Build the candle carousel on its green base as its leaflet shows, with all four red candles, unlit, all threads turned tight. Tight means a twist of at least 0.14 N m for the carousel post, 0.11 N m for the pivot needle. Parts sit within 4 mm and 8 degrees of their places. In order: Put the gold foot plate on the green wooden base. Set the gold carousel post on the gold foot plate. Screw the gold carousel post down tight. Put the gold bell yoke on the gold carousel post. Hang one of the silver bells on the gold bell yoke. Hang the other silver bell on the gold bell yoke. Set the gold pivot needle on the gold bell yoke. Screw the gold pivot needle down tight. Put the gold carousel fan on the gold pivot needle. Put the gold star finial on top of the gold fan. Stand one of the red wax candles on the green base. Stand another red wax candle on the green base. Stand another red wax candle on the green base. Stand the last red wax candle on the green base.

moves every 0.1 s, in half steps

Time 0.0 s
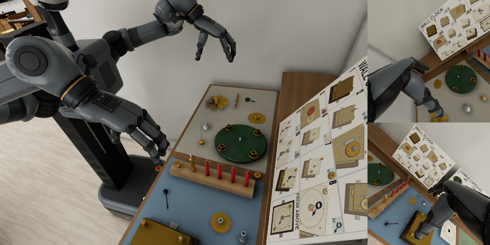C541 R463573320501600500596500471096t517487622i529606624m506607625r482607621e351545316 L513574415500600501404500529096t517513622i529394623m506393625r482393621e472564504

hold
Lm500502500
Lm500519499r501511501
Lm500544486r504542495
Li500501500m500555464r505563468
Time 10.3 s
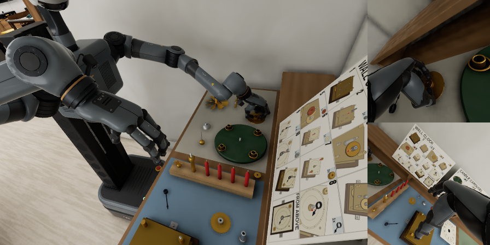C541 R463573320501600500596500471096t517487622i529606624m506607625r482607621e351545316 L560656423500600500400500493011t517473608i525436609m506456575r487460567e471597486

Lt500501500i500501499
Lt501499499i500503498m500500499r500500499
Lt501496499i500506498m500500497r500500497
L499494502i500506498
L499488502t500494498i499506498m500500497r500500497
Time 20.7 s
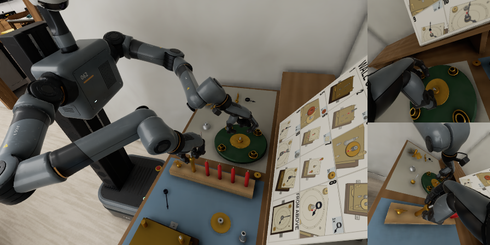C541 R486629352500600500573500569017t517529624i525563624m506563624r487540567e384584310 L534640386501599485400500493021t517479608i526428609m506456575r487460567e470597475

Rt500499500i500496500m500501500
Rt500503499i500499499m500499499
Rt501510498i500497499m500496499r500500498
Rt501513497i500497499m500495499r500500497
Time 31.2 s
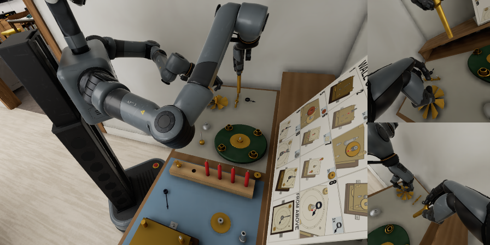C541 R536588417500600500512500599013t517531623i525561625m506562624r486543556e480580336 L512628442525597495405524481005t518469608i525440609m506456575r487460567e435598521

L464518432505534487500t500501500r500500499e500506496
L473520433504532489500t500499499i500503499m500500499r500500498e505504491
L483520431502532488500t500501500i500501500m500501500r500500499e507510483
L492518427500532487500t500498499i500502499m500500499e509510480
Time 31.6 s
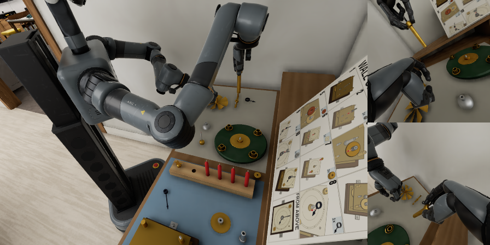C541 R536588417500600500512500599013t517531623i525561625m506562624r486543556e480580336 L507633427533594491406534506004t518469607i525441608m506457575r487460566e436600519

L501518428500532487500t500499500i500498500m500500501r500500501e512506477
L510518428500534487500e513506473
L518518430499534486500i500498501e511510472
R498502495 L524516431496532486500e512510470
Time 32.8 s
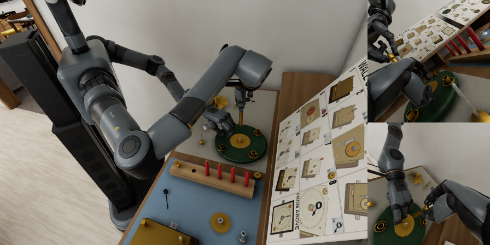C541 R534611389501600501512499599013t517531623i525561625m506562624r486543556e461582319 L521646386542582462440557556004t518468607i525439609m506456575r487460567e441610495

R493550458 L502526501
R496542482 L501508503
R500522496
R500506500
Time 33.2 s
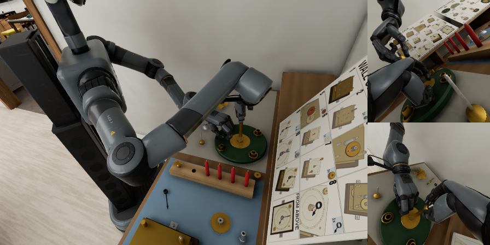C541 R533619385501600501512499599013t517531623i525561625m506562624r486543556e457585317 L521648386542582461440557556003t518467607i525439609m506456575r487460567e439613493

Lt499500501
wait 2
R500500500
hold
R500498500501500498500
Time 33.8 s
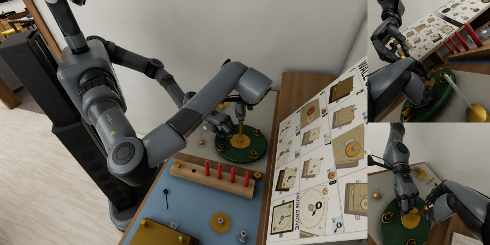C541 R533619385501600501512499599013t517531623i525561625m506562624r486543556e457585317 L521648386542582461440557556003t517467608i525439609m506456575r487460567e439613493

Lt500501500
hold
hold
R502506501501500503500
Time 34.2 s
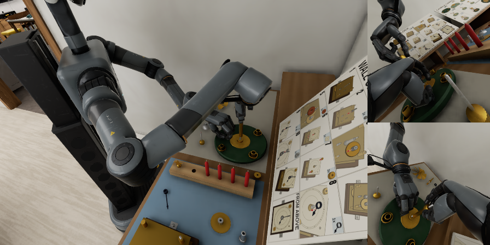C541 R533619385502600501512499599013t517531623i525561625m506562624r486543556e457585317 L521648387542582461440557556003t517467608i525439609m506456575r487460567e439613493

R503510504
R503510504501500503500
R502508501501500503500
R500508500 Lt500501500
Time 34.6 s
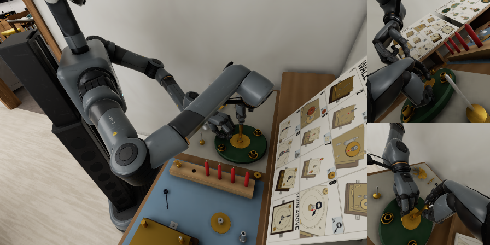C541 R534621385499600502512498599013t517531623i525561625m506562624r486543556e458586317 L521648387542582461440557556003t517467608i525439609m506456575r487460567e439613493

R500506500
R500504500
hold
hold
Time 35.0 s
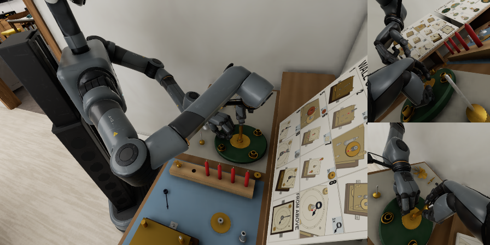C541 R534622385499600502512498599013t517531623i525561625m506562624r486543556e458587318 L521648387542582461440557556003t517467607i525439609m506456575r487460567e439613493

hold
R500500500500504500500t501512497m500492497 L500502500
R500502500500508500500m500493497 L500504500
R499502502500512500500t501511497
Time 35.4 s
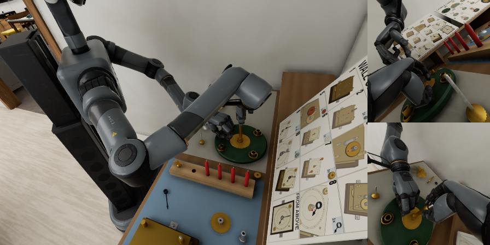C541 R534622385499600502516498599014t517531624i525560625m506562624r486543556e457587317 L521648387542582461440557556003t517467607i525439609m506456575r487460567e439613493

R499502502500516500500i500494497 L500506500t500502500
R500502500500536500500i500494498
R500502500499558502500 L502506501t500502501
R500502500497566501500 Lt500503501
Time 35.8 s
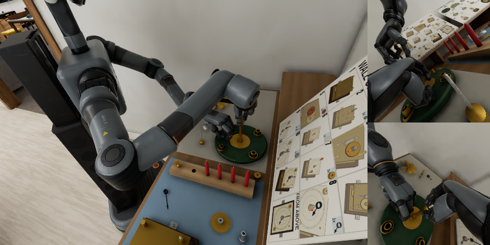C541 R534622386499600501547499588014t516531623i525560624m506562624r486543556e452584314 L521649387542582461440557556002t517466607i525439609m506456575r487460567e439613493

R500502500498568499500t502511497
R499502502500570500500 Lt500503502
R499502502500570500500
R500502500500570500500 Lt500504502
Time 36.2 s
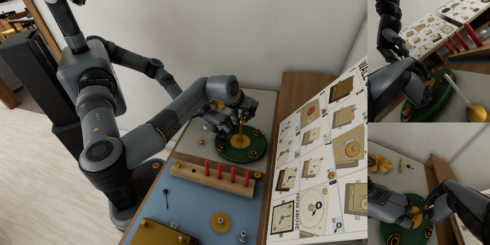C541 R534623386500600501585500553014t517531623i525560624m506562624r486543556e447578311 L521649387542582461440557556003t517467608i525439609m506456575r487460567e439613493

R500502500498570499500
R501502503497568501500
R501502503499570502500e531458515
R500502500500570500500 Lt499504501
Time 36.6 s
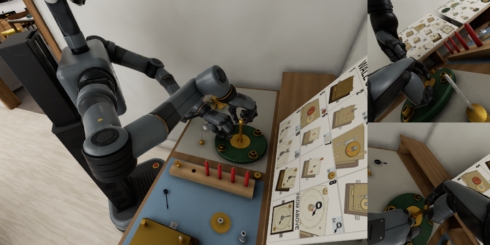C541 R534623386500600501600500503014t516531623i525560624m506562624r486543556e451572313 L521648387542582461440557556003t517467608i525439609m506456575r487460567e439613493

R501502498498570499500
R501502498497570501500
R501502498497570501500
R500502500497568501500
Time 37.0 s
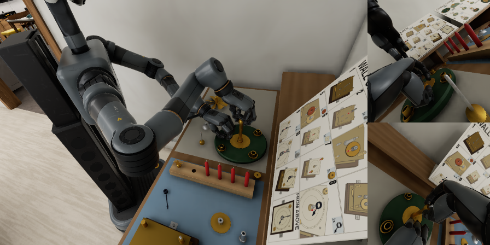C541 R534623386500600501588500452014t517531623i525561624m506562624r486543556e461577319 L521648386542582461440557556003t517467608i525439609m506456575r487460567e439613493

R499500502497564501500
R499500502497540501500
hold
hold
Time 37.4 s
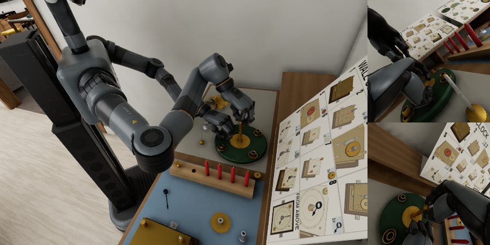C541 R534623386501600500574499432014t517531623i525561624m506562624r486543556e468585325 L521648386542582461440557556003t517468608i525439609m506456575r487460567e439612493

R498498499499496502500t501508498i500495498m500495498
R497496496499492502500t500503499i500498499m500498499 L502508501t500503501
Rt500499500i500501500m500501500
Ri500501500m500501500 L501510503
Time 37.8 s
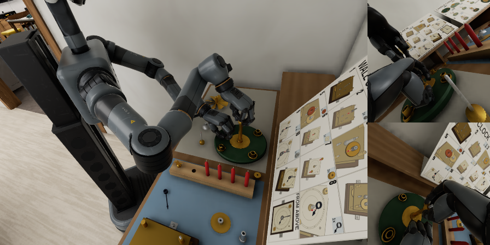C541 R534622386500600500576500435016t517530624i525563625m506563624r486543556e468585324 L521648386542582461440557556003t517467607i525439609m506456575r487460567e439612493

Rt500498500i500501500m500502500
R500500500500492500500t500497500i500501500m500502500 L502510501
R501502498502454501500t500494500i501506500m500505500r500499502
R502502496501416503500i501507500r500499505
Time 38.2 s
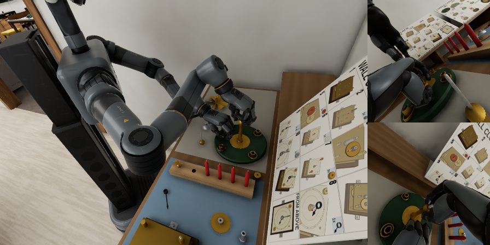C541 R534622386500600500589500454025t517526624i525567625m506567624r487542558e464581321 L521649387541582461440557556002t517467607i525439609m506456575r487460567e439612493

R500500496500412500500i500505500r500497506 Lt500505502
R499498502500420500500m500502500r500498506e441434470
R501500507502426501500m500501500r500499505e453496477
R504502502502418501500
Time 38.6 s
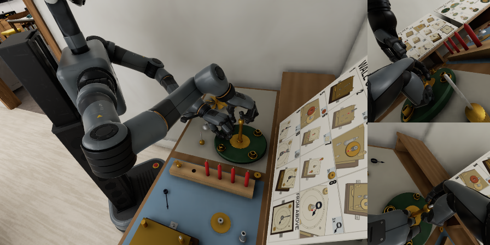C541 R533622386499600499599501514030t517524624i526570625m506569625r487540565e451570313 L521649387542582461440557556002t517467608i525439609m506456575r487460567e439613493

R505502496502408501500r500500502
R503500495502404501500
R504500497500404500500 Lt500505502
R504500500500406500500
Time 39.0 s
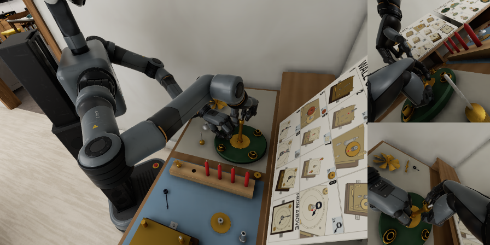C541 R534622385500600499566501575030t517524624i526570625m506569625r487540566e448576311 L521649387542582462440557556003t517467608i525439609m506456575r487460567e440613493

R503502499502406501500e540528519 Lt500506502
R503500499502400501500 Lt500506501
R502500501501396503500
R501500503499392502500
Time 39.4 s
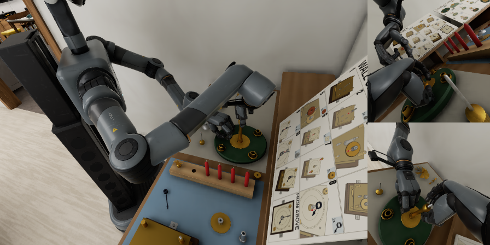C541 R534622385501600500496500600030t517524624i526570625m506569625r487540566e459583318 L521648386542582462440557556003t517467607i525439609m506456575r487460567e440612493

R501502503499390502500e583530568
R502502501499390502500
R502500501497390501500e574488573
R501500503496404503500e559464559
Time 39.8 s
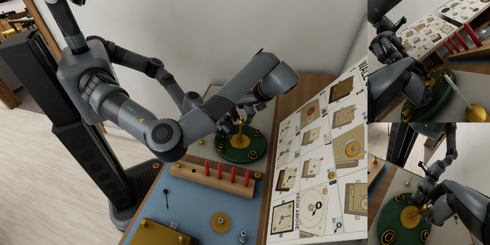C541 R534622386501600501424500565030t517524624i526570625m506569625r487540566e476587333 L521648386541583462440556556003t517467607i525439609m506456575r487460567e440612493

R503498499496448503500
R501500498497484501500 Lt500506503
hold
L502510501
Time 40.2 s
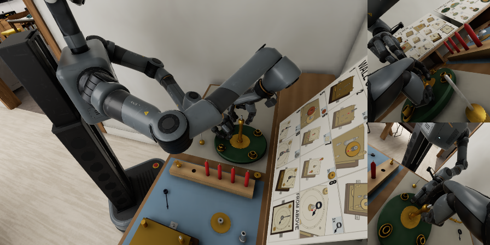C541 R534622386500600501415500553030t517524624i526570625m506569625r487540566e480584337 L521648387542582462440557556003t517467608i525439609m506456575r487460567e439612493

hold
hold
Lt500507502
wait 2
Lt499506502
R504502500
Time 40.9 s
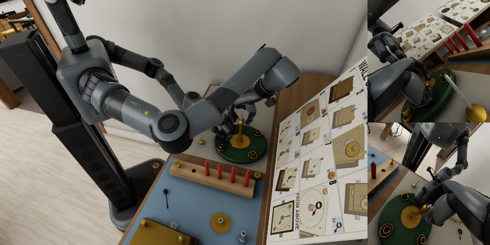C541 R534622385500600500416500554030t517524624i526570625m506569625r487540566e480584337 L521648386541582462440557556003t517468608i525439609m506456575r487460567e439612493

hold
Lt500506501
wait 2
R501502498500502500500t500501500i500498500m500499500e498488495
R501502498500506500500t500505500i499494500m500495500e498484492
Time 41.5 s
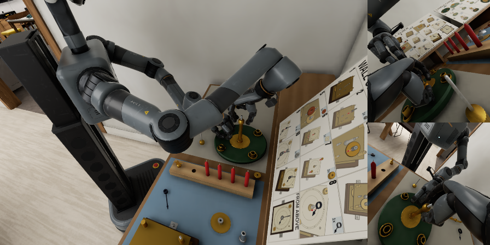C541 R534622385500600500416500554029t517524624i526570625m506569625r487540566e480583337 L521648386541582461440557556003t517467607i525439609m506456575r487460567e439612493

R501502498500508500500e496484491
R501502498500508500500t500505500i499494500m500495500e494486490
R502500501500506500500t500504500i499494500m500495500
R502500501500506500500t499504500i499494500m500495500
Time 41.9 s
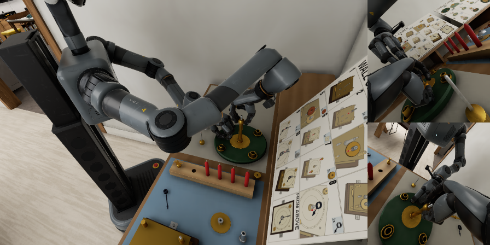C541 R534622385500600500419500558018t517529624i525563625m506563625r487540566e479581335 L521648386541582462440557556003t517467607i525439609m506456575r487460567e440612493

R503502499502508501500t499499500i500499499m500495500
R503502499502506501500t500501500i500497499m500499500
R503502499500504500500t501506499i499494499m500498499
Rt501511497i499492498m500496498r500500498
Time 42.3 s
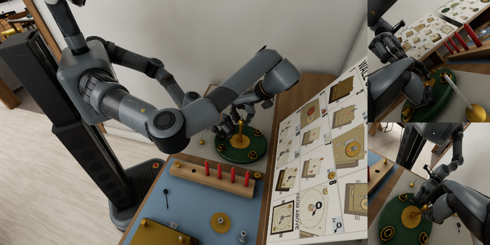C541 R534622385500600500422500562016t517529624i525562625m506561625r487540566e478580334 L521648386542582462440557556003t517467607i525439609m506456575r487460567e440612493

Rt501513496i499490497m500494497r500500497
Lt500507502
R502502501500506500500r500500497
R502500501500544500500t502511497r500500497
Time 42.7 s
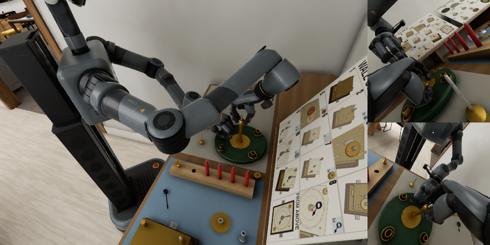C541 R534623385500600500423500564014t516530623i525561625m506560624r487540563e478580334 L521648386542582461440557556003t517467607i525439609m506456575r487460567e440612493

R503500499500584500500
R503500499500604500500t502512497r500500497
R503500499500606500500e422422439
R503500499501606498500 Lt500507502
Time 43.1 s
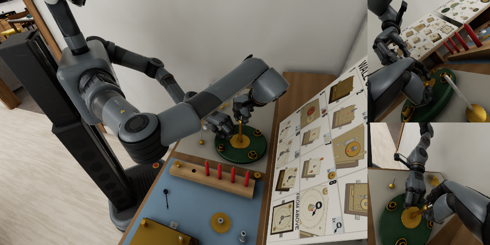C541 R534622385500600499483501599014t517530623i525561625m506560624r487540559e465570321 L521648386541582462440557556003t517467607i525439609m506456575r487460567e440612493

R503500499501604498500r500501498 Lt500507501
R501500498501594498500 Lt500506501
R501500498500582500500
R503500499500574500500r500501499
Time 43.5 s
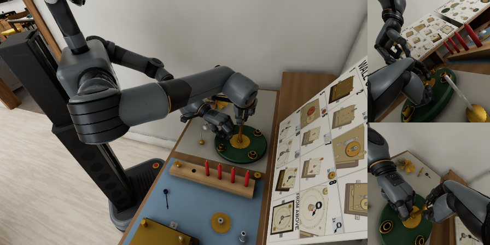C541 R534622385499600499551501586014t517530623i525561625m506560624r487541558e452549319 L521648386542582461440557556003t518467606i525439609m506456575r487460567e440612493

R503500499499568497500 Lt500506501
R501500498499562497500
R500500500501558498500
R500502500500564500500e498492504 Lt500507501
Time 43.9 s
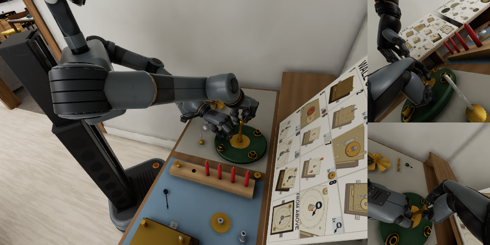C541 R534622385500600500585500552014t517530624i525561625m506560624r487542557e448539322 L521648386541582461440557556003t518467605i525439609m506456575r487460567e440612493

R502502501500574500500
R502500501501580498500
R503500499499586497500 Lt500508503
R503500499498590499500e559640480
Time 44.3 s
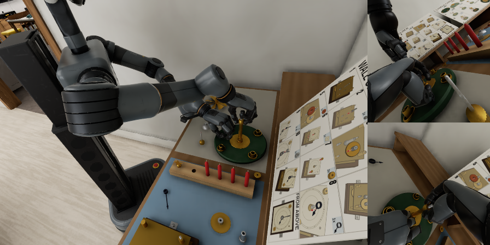C541 R534622385500600501600500496014t516530624i525561625m506560624r487542557e452551318 L521648386542582462440557556003t518467604i525439609m506456575r487460567e440612493

R503500499498598499500e577642510
R504500502497600501500 Lt499508502
R501500503497572501500e566580543 Lt499509502
R501500503497530501500
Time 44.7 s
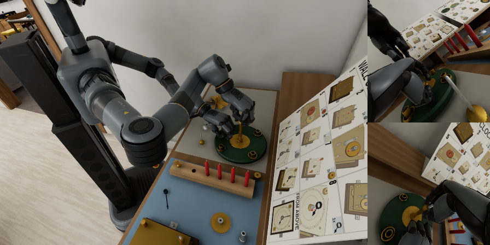C541 R534623385500600501576500435014t516530624i525561625m506560624r487542557e467576323 L521648386541583461440557556003t518468605i525439609m506456575r487460567e440612493

Lt499510503
Lt499511503
R501498503 Lt500509502
R499498502499498502500t502507498i500496499m500498499 Lt500511503
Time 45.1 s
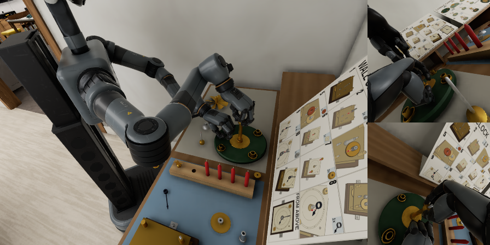C541 R534623385500600501574500432014t516530624i525561625m506560624r487542557e468577324 L521648386541583462440556556004t517468605i525439609m506456575r487460567e440612493

R498500499499494502500t500499500i500499500m500499500 L502514505t500509502
R498500499500492500500i500501500m500501500 Lt500511504
R498500499500496500500t500498500i500501500m500502500 L501514503t500509502
Rt500498500i500502500m500502500 Lt499512503
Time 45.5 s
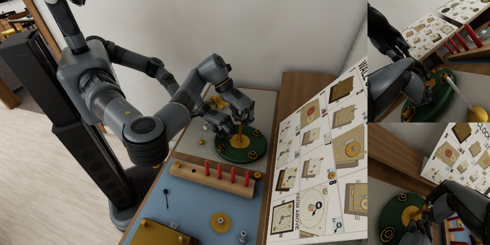C541 R534622385500600500576500435018t516528624i525563626m506562625r487542557e467575323 L521648386541583462440556556004t518468605i525439609m506456575r487460567e440612493

Rt500497500i500502500m500503500 Lt500509502
R501500498500476500500t500495500i501508499m500507500r500499504 Lt499512504
R501500498500432500500t500497500i501508498r500499505 Lt499511503
R501502498500406500500i500504499r500499505 Lt500509501
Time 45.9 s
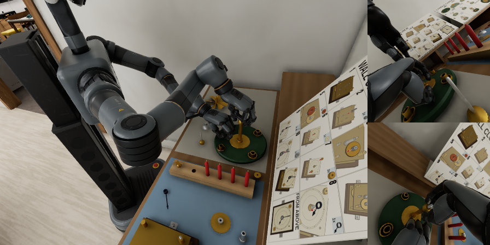C541 R534622385500600500589500455029t516524624i526570625m506568625r487541560e461568319 L521648386541583462440556556004t517469606i525439609m506456575r487460567e440612493

R500500500502398501500r500499506 Lt499511503
R501500503502404501500 Lt499511503
R501500503502416501500i500499500 Lt500509501
R503500499502426501500
